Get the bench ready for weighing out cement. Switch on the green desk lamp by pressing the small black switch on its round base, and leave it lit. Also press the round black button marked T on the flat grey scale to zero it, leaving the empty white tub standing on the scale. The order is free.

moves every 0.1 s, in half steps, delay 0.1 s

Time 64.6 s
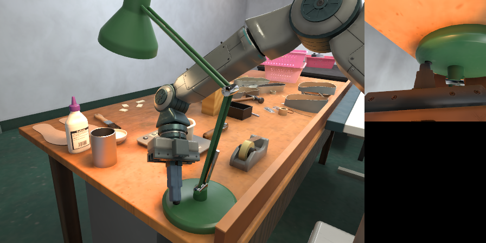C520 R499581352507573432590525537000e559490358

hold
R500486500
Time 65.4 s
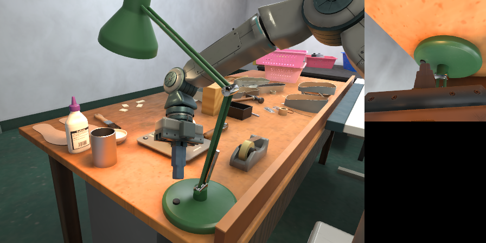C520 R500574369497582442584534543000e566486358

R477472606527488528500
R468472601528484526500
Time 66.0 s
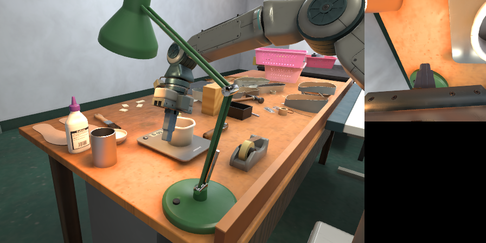C520 R488566400481592466564538566000e564493363

R449486590533482515500
R449496590534482511500
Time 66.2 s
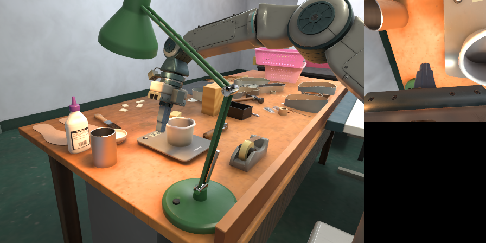C520 R483564409478594475558533574000e560497364

R453504588536484509500
R461512581534486508500
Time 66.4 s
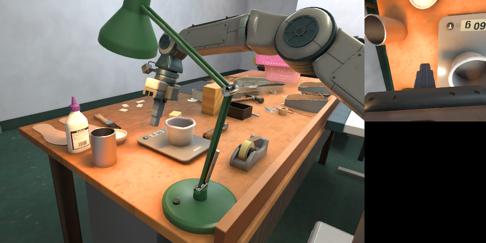C520 R478564418476596485552526581000e556503365

R468516571531490506500
R478516556525494504500
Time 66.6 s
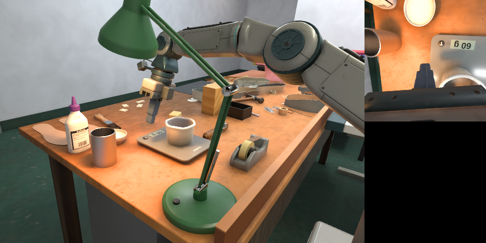C520 R475565426474596495548518586000e552508366

R486516542518496503500
R495508524510498503500
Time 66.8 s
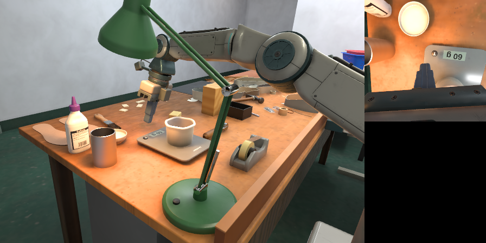C520 R474567430473596501547512588000e550511366

hold
hold
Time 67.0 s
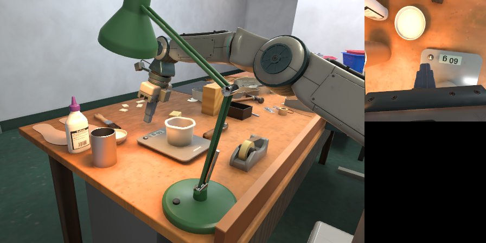C520 R473568431472596502546511588000e550511366

hold
R491524508508496496500
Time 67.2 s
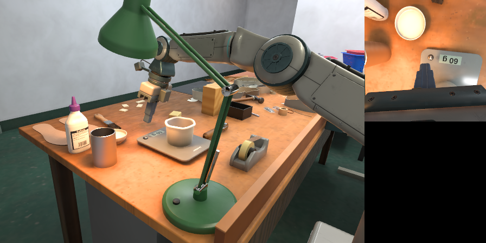C520 R473568431472596502546511588000e550511366

R484546518515494494500
R483560519518492493500
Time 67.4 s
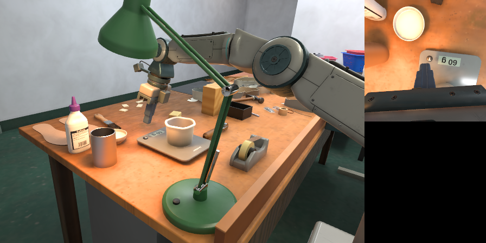C520 R472572433475596506544506589000e548514366

R488552519515494497500
R493540510510496497500
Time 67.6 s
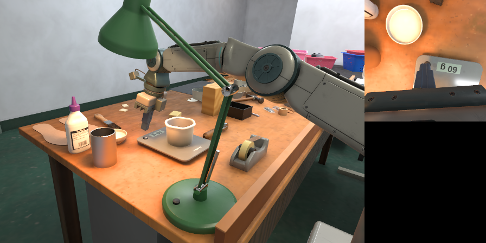C520 R470578435476596511542500591000e546517366

R498534503
R502526501
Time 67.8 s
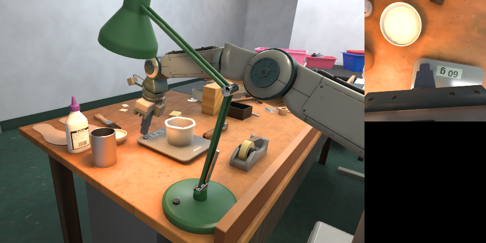C520 R470581435476596513542498591000e546518366

R503522500
hold
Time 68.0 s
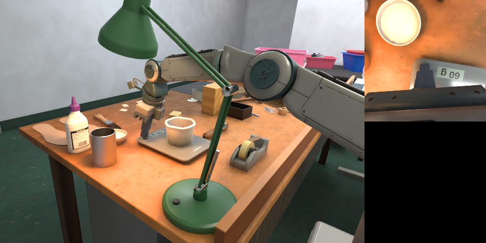C520 R470583435476596513542498591000e546518366

R500508500
hold
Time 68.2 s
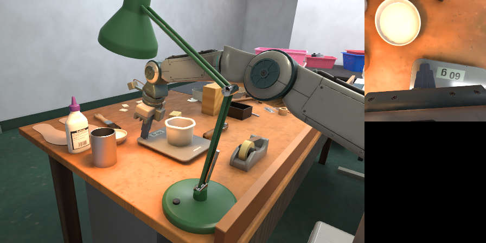C520 R470583435476596513542498591000e546518366

hold
R500484500
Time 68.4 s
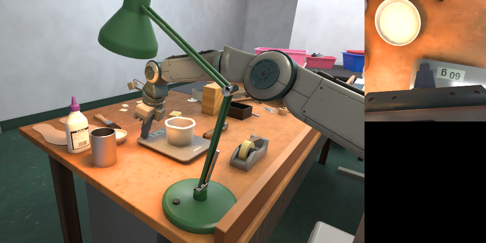C520 R470583435476596513542498591000e546518366

R502462501
R506440505502498504500
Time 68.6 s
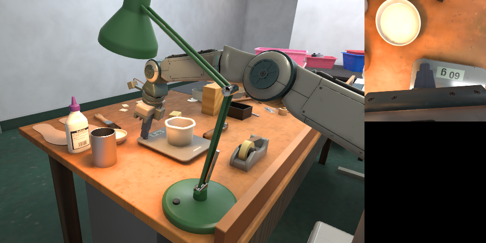C520 R470580436476596513542498591000e546518366

R516430509502498507500
R522418514503498510500
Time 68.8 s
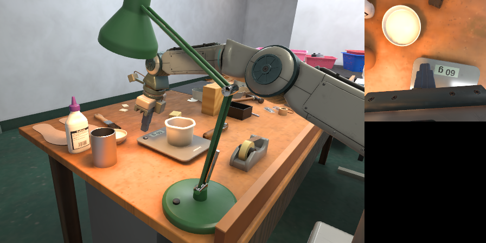C520 R471573436474596513541498591000e548514366

R522410517503498510540
R522412517503498510540
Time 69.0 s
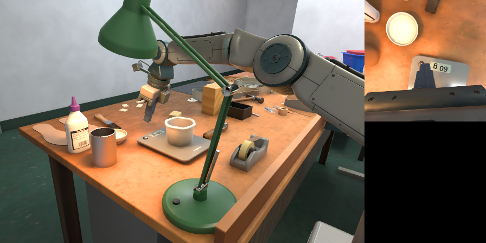C520 R474564438471595514541499591007e551509366

R520420513503498510540
R517434511501498508540
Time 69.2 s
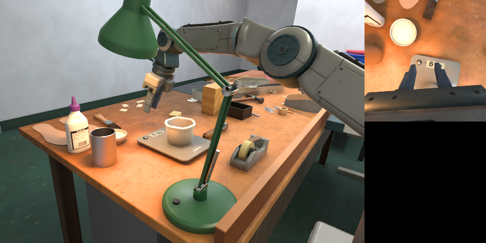C520 R476556440467593515540499592047e554506366

R514448508501498506540
R507472508500500503534
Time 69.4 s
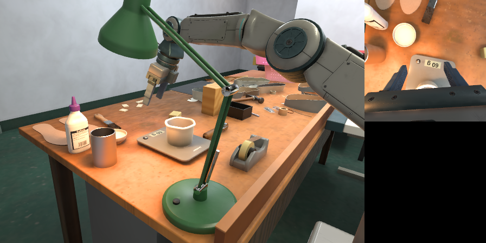C520 R477550441465593515539500592087e555504366

R503490502
hold
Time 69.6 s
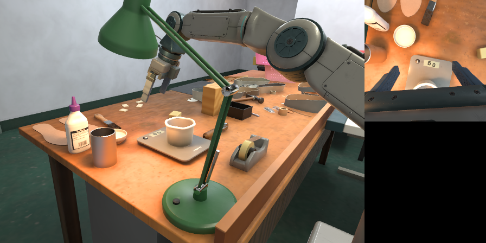C520 R478549441465592515540500592110e555504366

hold
hold
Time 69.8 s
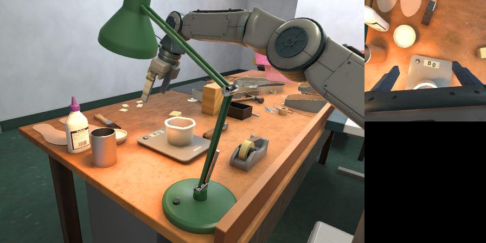C520 R478549441465592515540500592110e555504366

hold
hold
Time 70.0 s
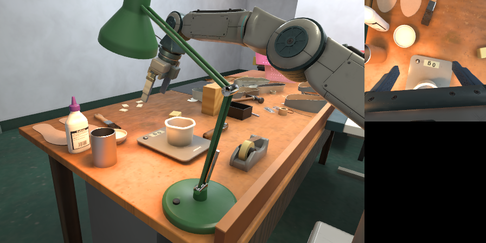C520 R478549441465592515540500592110e555504366

hold
hold
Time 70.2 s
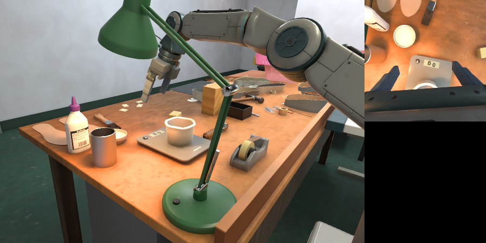C520 R478549441465592515540500592110e555504366

hold
hold
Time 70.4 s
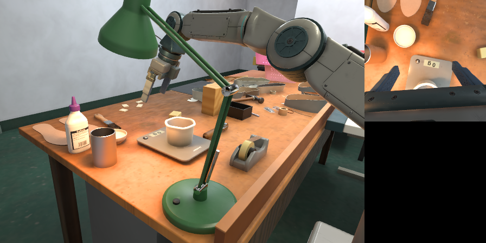C520 R478549441465592515540500592110e555504366

done
